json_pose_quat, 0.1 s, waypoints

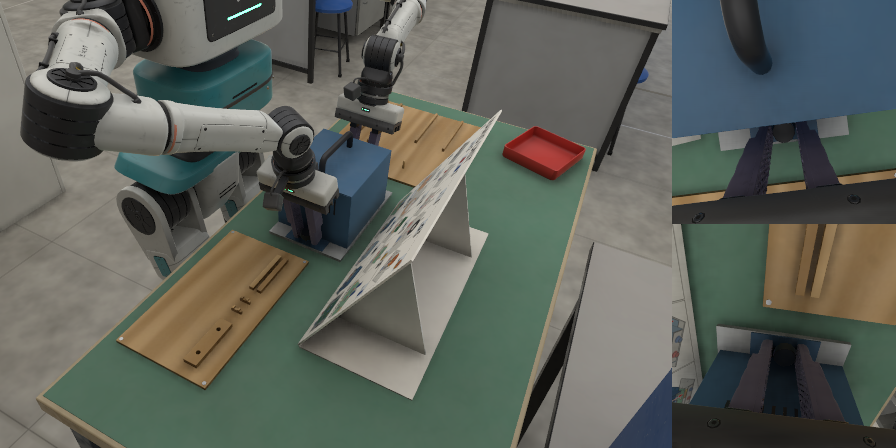R 383 -149 22, -1 25 -97, -100 -3 0, 27. L 375 61 22, 1 -26 -97, -100 -4 0, 27. Base. Camera 770 -786 686, -35 68 -65, 87 50 5
{"right": {"position": [0.383, -0.149, 0.022], "rotation": [0.088, -0.712, 0.690, 0.093], "gripper": 0.027}, "left": {"position": [0.375, 0.061, 0.022], "rotation": [0.090, 0.715, -0.687, 0.093], "gripper": 0.027}, "base": [0.000, 0.000, 0.000]}

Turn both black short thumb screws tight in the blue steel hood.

{"right": {"position": [0.378, -0.172, 0.022], "rotation": [0.090, -0.710, 0.692, 0.094]}, "left": {"position": [0.380, 0.084, 0.023], "rotation": [0.091, 0.712, -0.691, 0.091]}, "base": [0.000, 0.000, 0.001]}
